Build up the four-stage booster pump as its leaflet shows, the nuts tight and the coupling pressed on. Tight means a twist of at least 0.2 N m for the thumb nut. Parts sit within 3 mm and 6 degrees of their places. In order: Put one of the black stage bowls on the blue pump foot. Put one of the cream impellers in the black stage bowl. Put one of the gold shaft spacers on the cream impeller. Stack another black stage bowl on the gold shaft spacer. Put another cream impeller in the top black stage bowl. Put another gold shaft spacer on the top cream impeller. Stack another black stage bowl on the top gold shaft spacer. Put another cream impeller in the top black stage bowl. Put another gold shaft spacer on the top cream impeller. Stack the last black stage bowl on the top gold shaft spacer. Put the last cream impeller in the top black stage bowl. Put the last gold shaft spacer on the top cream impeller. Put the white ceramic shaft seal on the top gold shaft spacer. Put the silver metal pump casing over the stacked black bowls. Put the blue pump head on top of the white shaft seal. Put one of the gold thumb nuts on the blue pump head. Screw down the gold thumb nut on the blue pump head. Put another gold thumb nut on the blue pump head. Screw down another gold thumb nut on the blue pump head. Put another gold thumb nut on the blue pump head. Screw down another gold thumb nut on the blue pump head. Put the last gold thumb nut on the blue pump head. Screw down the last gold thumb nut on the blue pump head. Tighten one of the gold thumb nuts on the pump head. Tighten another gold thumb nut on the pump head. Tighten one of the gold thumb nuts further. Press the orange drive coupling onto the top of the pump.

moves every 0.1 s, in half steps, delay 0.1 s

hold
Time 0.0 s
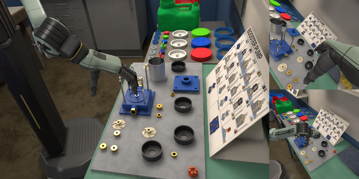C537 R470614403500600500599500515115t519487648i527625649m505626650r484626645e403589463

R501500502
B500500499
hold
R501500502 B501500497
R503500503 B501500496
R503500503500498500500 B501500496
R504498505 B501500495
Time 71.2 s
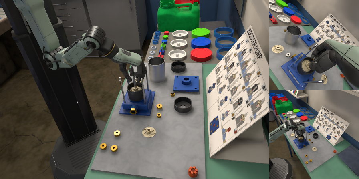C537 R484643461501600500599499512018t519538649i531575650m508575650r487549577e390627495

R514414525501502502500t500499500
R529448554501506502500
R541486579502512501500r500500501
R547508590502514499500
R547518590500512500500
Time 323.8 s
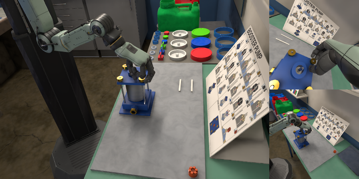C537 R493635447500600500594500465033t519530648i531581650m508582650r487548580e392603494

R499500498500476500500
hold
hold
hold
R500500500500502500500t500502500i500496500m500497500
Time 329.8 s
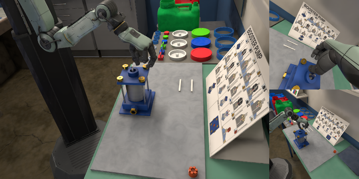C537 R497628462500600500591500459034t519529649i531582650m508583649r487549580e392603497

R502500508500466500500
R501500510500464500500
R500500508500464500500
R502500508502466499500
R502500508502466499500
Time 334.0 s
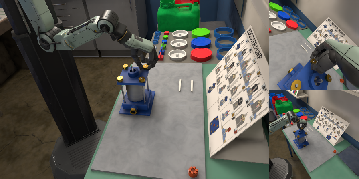C537 R498636470500600501600500501015t514539648i531572650m508576650r487549576e393603496

R501498496498562501500i497486495r500500497
R499498496498562501500t513529489i497487495r500501497
R499500496498562501500t514527490i497488496r500501497
R500500500500564500500t514525491i496487495m500486494r500501497
R499500498500564500500t512523492i496488496m500487494r500501497
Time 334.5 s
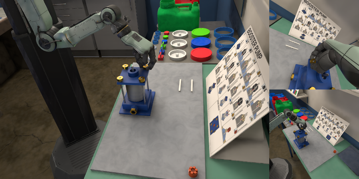C537 R498636470500600500583500445013t516540647i532571650m508575650r487550571e389603499

R499500496499566502500
R499500496499570502500i497490496r500501498
R499500496501574502500t512523492r500501499
R497500497501580502500
R494500495501584504500t517523492
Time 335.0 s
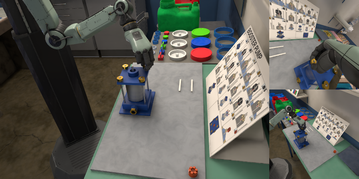C537 R499635471502600500533500405014t513540647i532569649m509577650r487551568e399602500

R493500496499564504500t511524491i497491497m498481492
R487500498499530504500t504524491m498478491
Rt494519492i498492497m499482493
R483500505
Rt494512495m499486494
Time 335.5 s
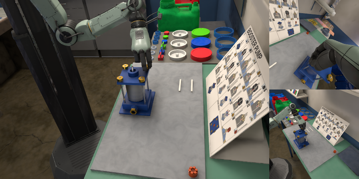C537 R500635469502600499497499400000t531557642i529565648m509574650r487551567e412599501

Rt493503499i500494498m499488495r500500501
R487504506503498503500t491489504i501504500m499497497r500498506
R485504507503496503500t488476506i501513501m499505499r500497508
R486504509501496504500t488472507i501516502m499508500r500499507
R488506508501496504500t486469507m500508501r500499507
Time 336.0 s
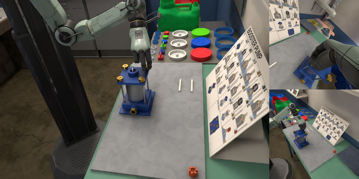C537 R500635469502600499498499400003t532553643i530574649m508576649r487549574e411599501

R488508508504494505500t484471506
R493508504501472504500t487480502m500501500
R500502500501440502500t498499500
R498502499502424499500t503507499
R496500499502422499500t504509499
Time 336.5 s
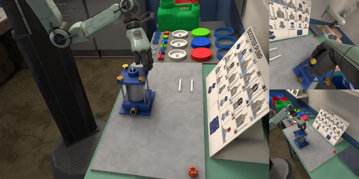C537 R499635470500600500530500404039t516524649i531581650m508582650r487548580e405601500

R496500501500426500500
R500500500499432498500t501502500
R500500500501434498500
R499500498502436499500
R499500498502438499500
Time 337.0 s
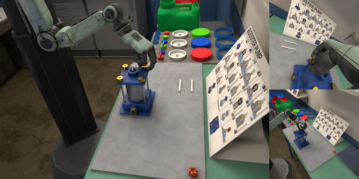C537 R498635470499600500583500444032t519530648i531581650m508582650r487548580e391603499

R499500498501438498500
R499500498501438498500
R500500500500440500500
R500500500500452500500
R500500500502476499500
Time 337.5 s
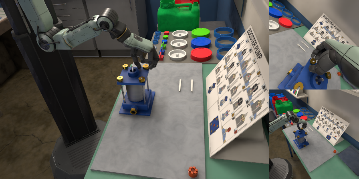C537 R498635470500600499600500499032t519530649i531581650m508582650r487548580e391603497

hold
hold
R500500500t500501500i500498500m500499500
R500500500500504500500t500504500i500495500m500495500
R500500500500506500500t500508500i500492500m500492500
